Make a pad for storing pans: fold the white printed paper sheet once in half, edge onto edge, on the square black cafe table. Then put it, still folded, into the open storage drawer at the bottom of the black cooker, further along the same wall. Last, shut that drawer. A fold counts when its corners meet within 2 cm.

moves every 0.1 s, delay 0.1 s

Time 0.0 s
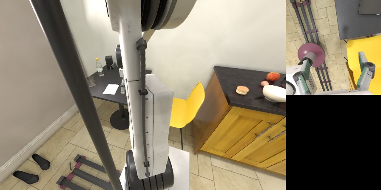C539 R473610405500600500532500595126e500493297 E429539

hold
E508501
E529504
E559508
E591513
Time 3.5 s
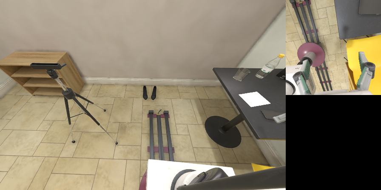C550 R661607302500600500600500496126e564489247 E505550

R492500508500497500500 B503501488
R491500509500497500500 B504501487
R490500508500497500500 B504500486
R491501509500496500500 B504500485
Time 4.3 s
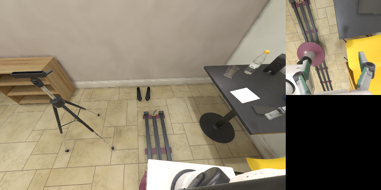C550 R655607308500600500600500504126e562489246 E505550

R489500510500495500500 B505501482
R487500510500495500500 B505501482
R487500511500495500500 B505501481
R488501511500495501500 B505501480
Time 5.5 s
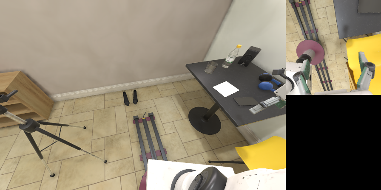C550 R642607318500600499598500521126e558488245 E505550

R483500511500494500500 B507502476
R484500509500494500500 B506503476
R482499509500494500500 B506503476
R483500509500494500500 B507502476
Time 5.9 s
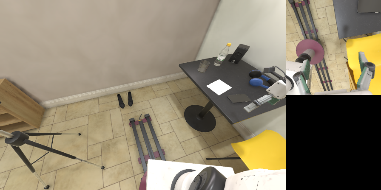C550 R636607321500600499596500528126e556488244 E505550

R483500510500494501500 B507503475
R482500510500493501500 B507504475
R482500509501493500500 B507503475
R484501509501493500500 B507503475
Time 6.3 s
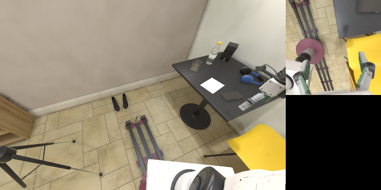C550 R631607324500600499594500535126e555488244 E505550

R482500508500494500500 B506504475
R482500508500494500500 B506504475
R482500508500493500500 B507503475
R483500508500493500500 B507504475
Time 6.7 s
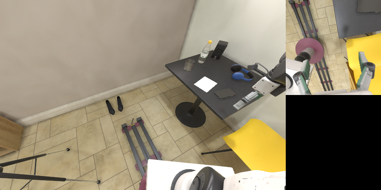C550 R625607327500600500591500542126e553488242 E505550

R482500508500493500500 B506505475
R481499507500494500500 B506504475
R483500507500494500500 B506504475
R482500507500493500500 B506505475
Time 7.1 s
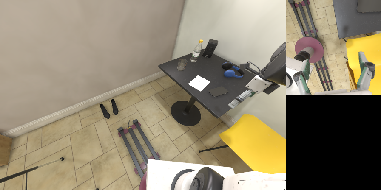C550 R619607330500600500587500548126e552488241 E505550

R482500506500493500500 B506505475
R483500507500493501500 B506504475
R483500506500494501500 B506504475
R483500506500494500500 B506505476
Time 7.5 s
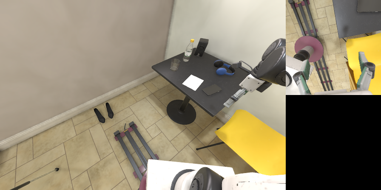C550 R614607332500600500584500555126e551488240 E505550

R483500506500494500500 B505505476
R483500505500494500500 B505505476
R484500505500494500500 B505505476
R484500505500494500500 B505505477
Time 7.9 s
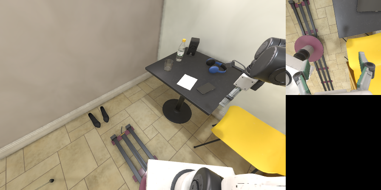C550 R608607334500600500580500561126e550488239 E505550

R484500505500494500500 B505504477
R485500505500494500500 B505504477
R484500505500494500500 B504505478
R484500504500494500500 B504505479
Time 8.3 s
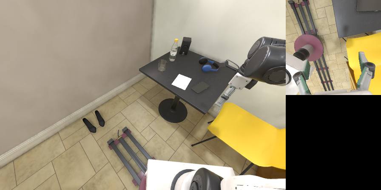C550 R603607335500600500575500566126e550488238 E505550

R485500504500494500500 B504505479
R486500504500494501500 B503505479
R485500502500495500500 B504504480
R487500503500495500500 B504504480
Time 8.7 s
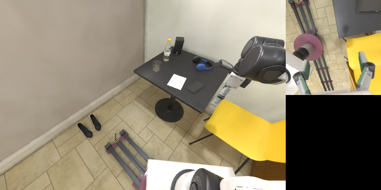C550 R598607337500600500571500571126e550488237 E505550

R487500504500495500500 B503505481
R486499502500495500500 B503504481
R488501504500495501500 B503504482
R488500502500495500500 B502504483
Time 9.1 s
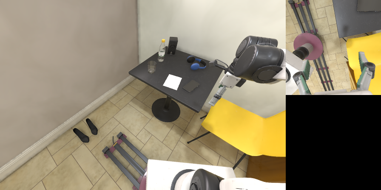C550 R594607338500600500566500575126e549488236 E505550

R487500502500495500500 B502504483
R489500503500496500500 B503503484
R489500502500496500500 B503503484
R490500502500496500500 B501504485
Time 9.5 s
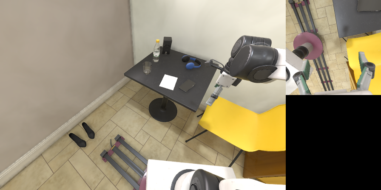C550 R590607339500600500562500578126e549488235 E505550

R490500501500496500500 B501504486
R491500502500496500500 B502503487
R491501503 B502502487
R491500501500497500500 B502502488
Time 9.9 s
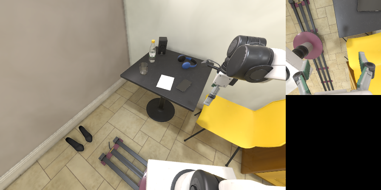C550 R586607339500600500559500581126e549488234 E505550

R492500502500497500500 B501503489
R493500501500497500500 B501503490
R493499500 B502502491
R494500502500498501500 B501502491
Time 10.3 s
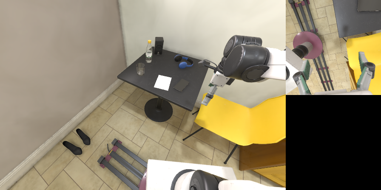C550 R584607340501600500556500583126e549488234 E505550

R494500501500498501500 B500502492
R495500500500498500500 B501501493
R496501501500498500500 B501501494
R496500500 B500502494
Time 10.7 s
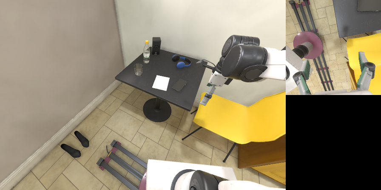C550 R582607340500600500554500584126e549488234 E505550

R496500500 B501501495
R497500501500499500500 B501501496
R498500501
R497499499500499500500 B500500498
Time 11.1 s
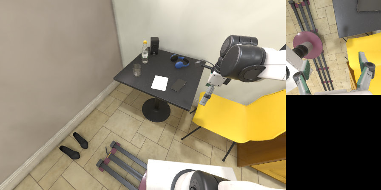C550 R580607340500600500553500585126e549488233 E505550

hold
hold
hold
hold
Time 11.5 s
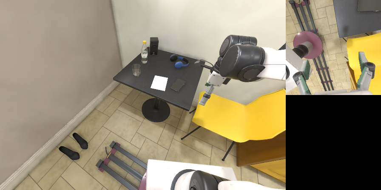C550 R580607340500600500552500585126e549488234 E505550

hold
R498500508500499500491
R496501518500498500478
R492502535500497500500
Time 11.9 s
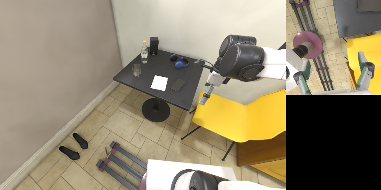C550 R580607341500600500552500586120e549488234 E505550

R488504549500496500477
R484506560500495500500
R480509565500495500482
R477511567501494500500
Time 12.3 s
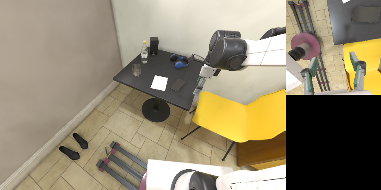C550 R576608357500600499548500588090e552488246 E505550

R474514567501494500483
R471517566501494501500
R469519564501495501486
R467521562501495501500
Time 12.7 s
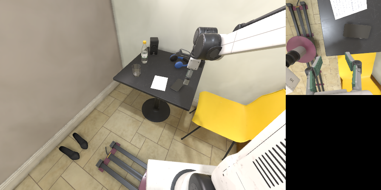C550 R568613378500600499542500591067e554492267 E505550

R464523560501495500500
R462525558500495500500
R461527556500495500500
R461528553500495500500
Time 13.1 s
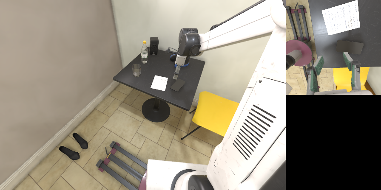C550 R556620398500600499537501593060e553499286 E505550

R462528550501495500500
R465526543501496500500
R469522536501496501500
R477517526
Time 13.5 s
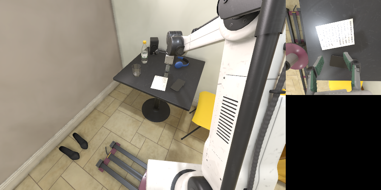C550 R544629414501600499532500595060e549508303 E505550

R484512518
R491507510
hold
hold
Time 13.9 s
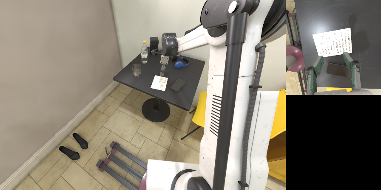C550 R539633420500600500530500595060e546513309 E505550

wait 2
R500504500
R499510501
R498519501
R497528501500499500500
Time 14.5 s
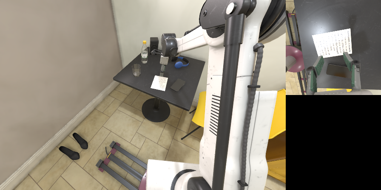C550 R539634420500600500530500595060e546514310 E505550

R496534502
R496538502
R497536502
R498532501
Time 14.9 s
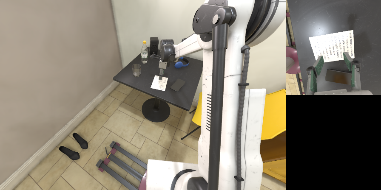C550 R537644421500600500529500596060e545518315 E505550

R499523501
R499516500
hold
hold
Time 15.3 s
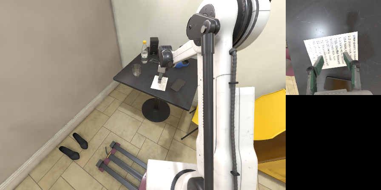C550 R537653421500600500529500596060e545522319 E505550

R500502500
hold
hold
hold
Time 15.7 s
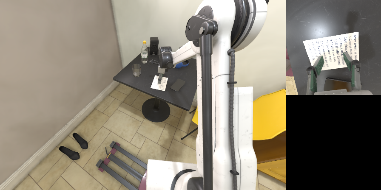C550 R537654421500600500529500596060e545523320 E505550

R500503500
R500506500
R500510500
R500513500
R500512500
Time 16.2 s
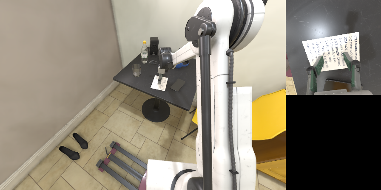C550 R537656421500600500529500596060e545523320 E505550

R500510500
R500507500
hold
hold
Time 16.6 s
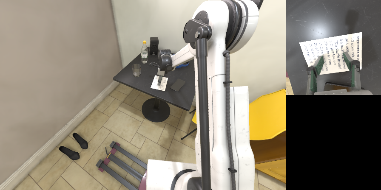C550 R537659421500600500529500596060e544525322 E505550

R500502500500500500490
hold
hold
hold
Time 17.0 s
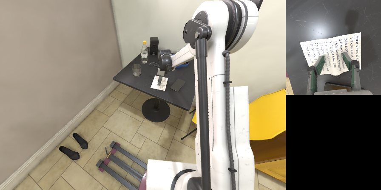C550 R537659421500600500529500596051e544525322 E505550

R500503500500500500490
R500502500500500500490
hold
hold
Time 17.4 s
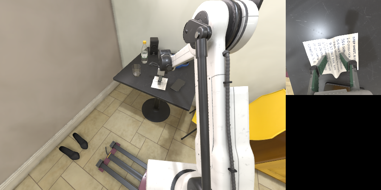C550 R537659421500600500529500596040e544525322 E505550

R500502500500500500492
hold
hold
hold
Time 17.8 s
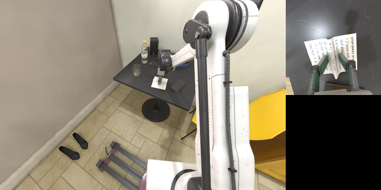C550 R537659421500600500529500596032e544525322 E505550

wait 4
R500501501500500500494
R500499501500500500490
R500497500500500500490
R500493500500500500490
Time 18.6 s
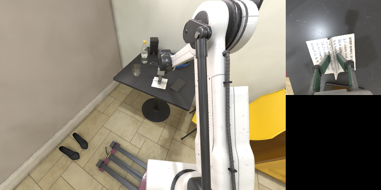C550 R537659421500600500529500596021e544525322 E505550

R500491500500500500490
R500489500500500500493
R500488500500500500495
R500485500
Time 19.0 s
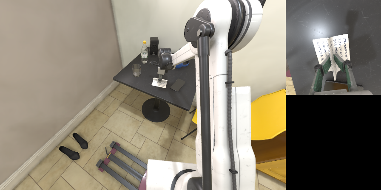C550 R537656421500600500529500596003e545524321 E505550

R500480500
R500475500
R500472499501500500500
R500472498503500499500
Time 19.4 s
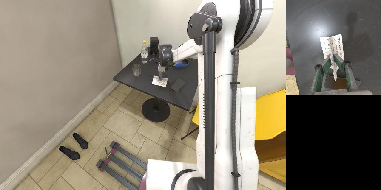C550 R537649421500600500529500596003e545521318 E505550

R499480495508500497500
R498490493513500496500
R496502490516500495500
R496510487516500495500
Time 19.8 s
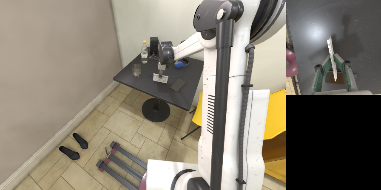C550 R537643419503600509529490595003e544515312 E505550

R495516484515500496500
R495520483512500496500
R495521482510500497500
R494521482507500498500
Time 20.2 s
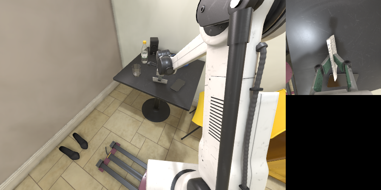C550 R535649414508597525528474592003e542511307 E505550

R494519483506500498500
R495516485505500499514
R497512488503500499500
R498506492502500499534
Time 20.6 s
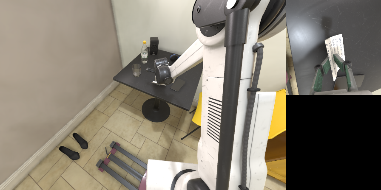C550 R533655409509594532528467590007e540511306 E505550

hold
R499499498500500500526
R500497499498500501500
R500495500496500501500
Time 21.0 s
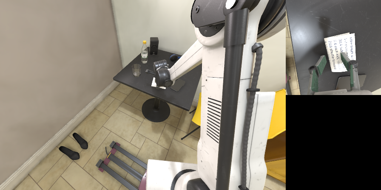C550 R533655408510594533528466590051e540511306 E505550

R500492500491500503500
R500489500485500504480
R500486498481500506500
R499485497479500507500
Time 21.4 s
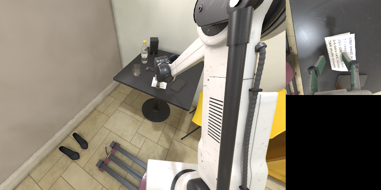C550 R533653407507597522529477593049e541511306 E505550

R499487496481500506500
R498491496485500505500
R499495497
hold
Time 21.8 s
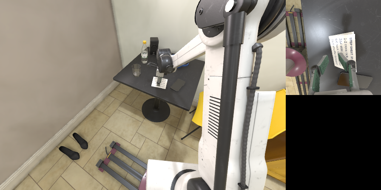C550 R532649406501600503529497596031e543512308 E505550

R500499500498500500500
R500500500499500500500
hold
hold
